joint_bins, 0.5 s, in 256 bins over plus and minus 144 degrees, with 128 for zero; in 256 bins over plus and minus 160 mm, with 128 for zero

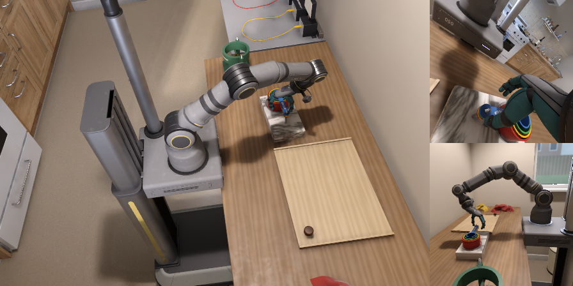R joints 1 46 25 75 7 90 -135, 433 159 110, -1 -3 -100, -91 42 -1, 57, tips 13 4 105, 18 74 105, 3 74 105. Torso joints 577. Base. Camera 187 -777 1131, -2 62 -78, 99 -10 -10

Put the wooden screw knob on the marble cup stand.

136 120 127 135 133 126 131 183 128 128 128 128 128 128 128 128 128 128 128 128 128
